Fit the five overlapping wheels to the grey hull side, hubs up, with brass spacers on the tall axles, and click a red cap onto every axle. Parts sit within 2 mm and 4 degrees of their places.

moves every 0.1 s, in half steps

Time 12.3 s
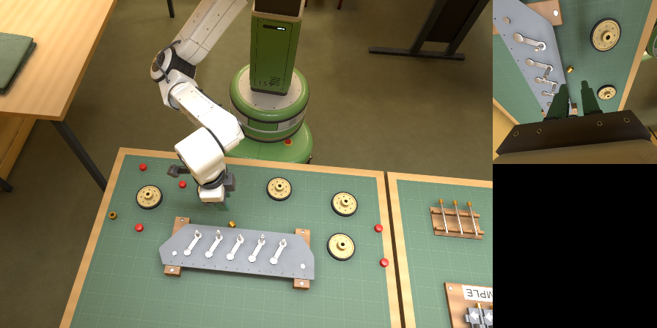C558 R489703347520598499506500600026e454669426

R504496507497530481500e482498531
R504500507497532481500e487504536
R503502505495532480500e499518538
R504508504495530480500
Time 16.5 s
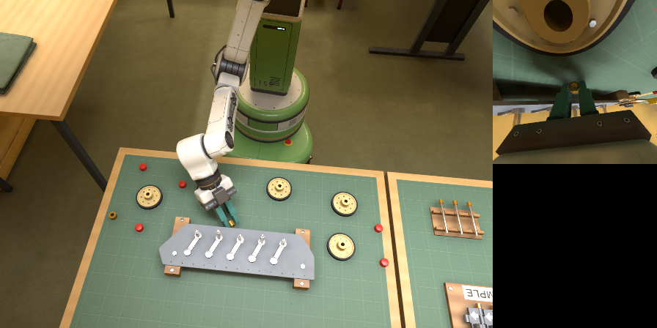C558 R493731344540574446580500560019e491697457

R484470521503496501500
R493452513506490504500
R501448506511482508500
R500454504513474512500e420468469
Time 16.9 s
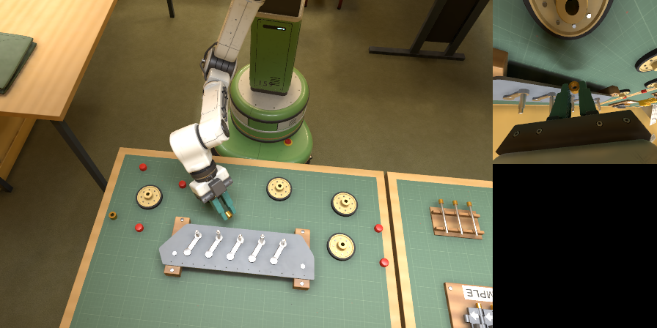C558 R491722346541579455574500567019e482695457

R500460504513470513500
R499462503514468515500
R498462501513468516500
R498464501513468516500
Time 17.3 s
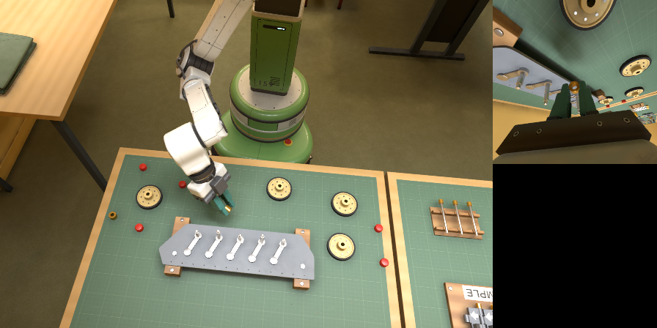C558 R491714347540588473556500583019e465685447

R498466501511468517500
R496470500509470518500
R496476500510470520500
R496480497508468521500
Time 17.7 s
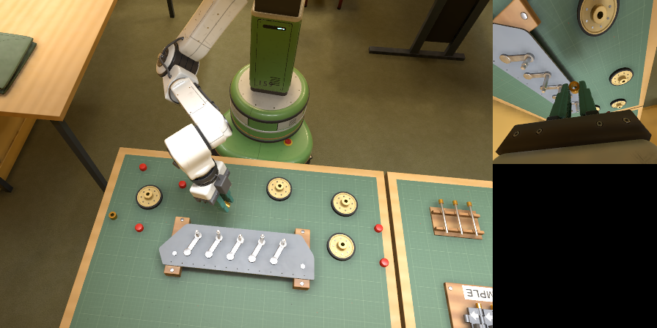C558 R490708347531594488536500593019e455675437

R496486496507468519500e480462456
R494492496505470520500e488468462
R494498496504470521500e488470463
R495500494503468523500
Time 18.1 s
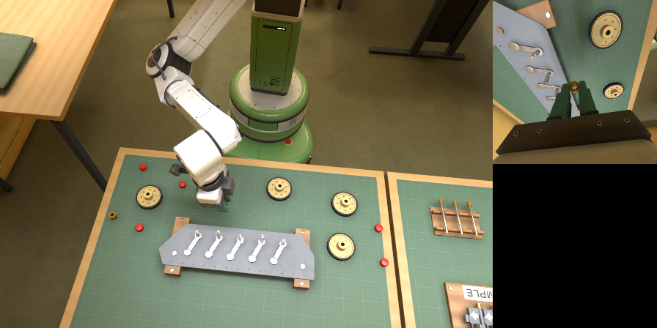C558 R489707346518598498513500599019e451667428

R494500492502468521500
R494500492502470521500
R494500492499470521500
R494498492497470521500
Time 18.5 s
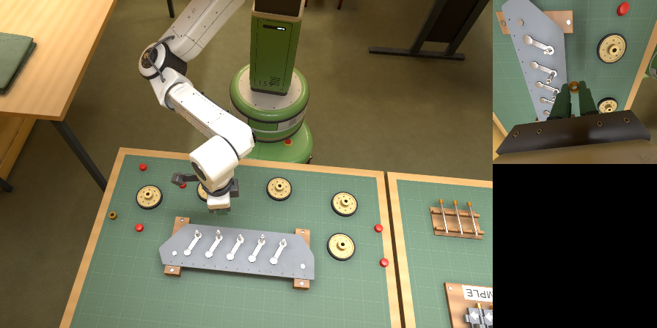C558 R488707344502600500489500599019e449661421

R493498490496470522500
R495498489495468521500
R495498489495468521500
R494498487494470519500e502494490
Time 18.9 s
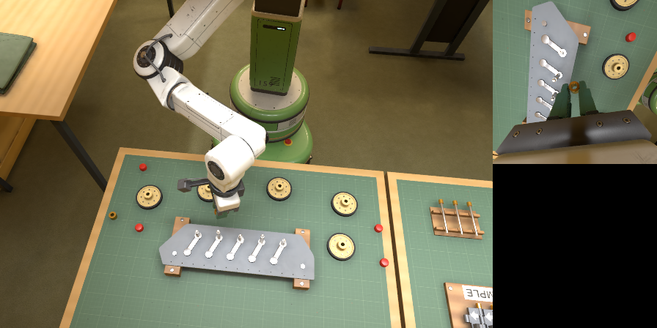C558 R486707341486599495466500594019e448655417

R496500488492470520500e511512499
R496498488490468521500e508510503
R496498488489468519500e502504504
R496498487488468517500e502510508
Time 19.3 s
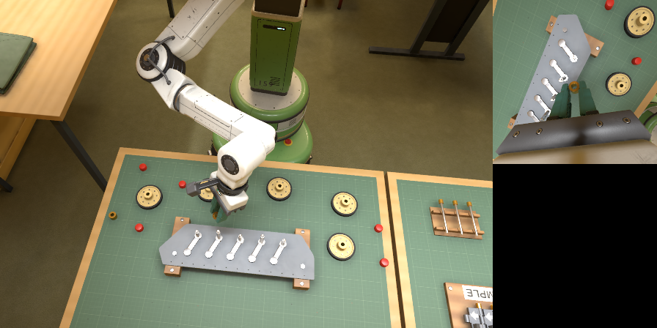C558 R485707339475595483445500583019e449657417

R496498487488470517500e505520515
R496498488487470518500e505524520
R498500487486470516500e506528526
R498500487483468515500e504530531
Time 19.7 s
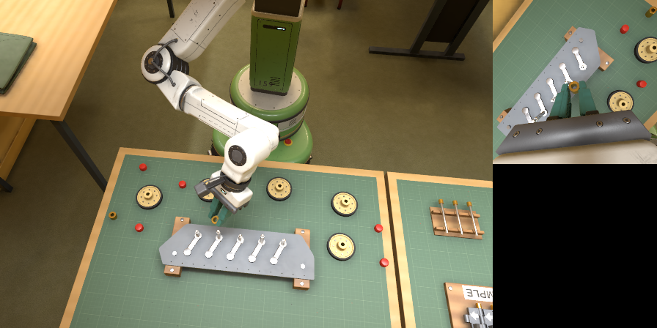C558 R485706336469589468427500569019e451662421

R498500487482468513500e499524534
R498500487482470513500e499522538
R501500488481470512500e496518538
R504500489481468512500e486506538
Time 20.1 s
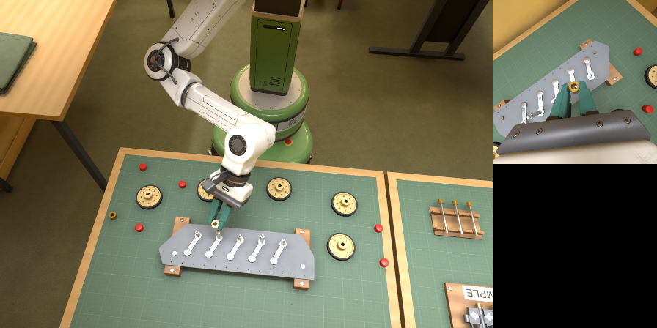C558 R485707333471581449413500550019e450667429

R502500490480468510500e485504541
R502500490481468507500e493514548
R503502492481470507500e496518551
R504504494480470505500
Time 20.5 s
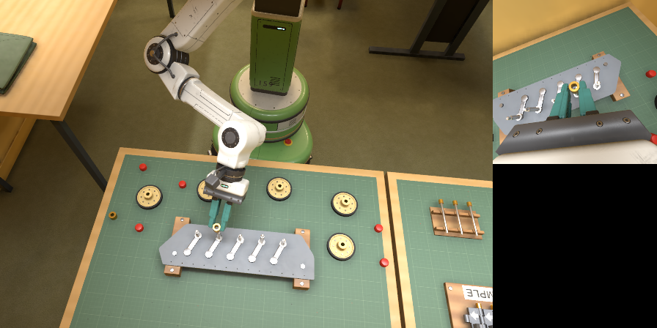C558 R485707331480571432404500528019e448669438

R503504496484478504500
R502502499492490502500
hold
hold
hold
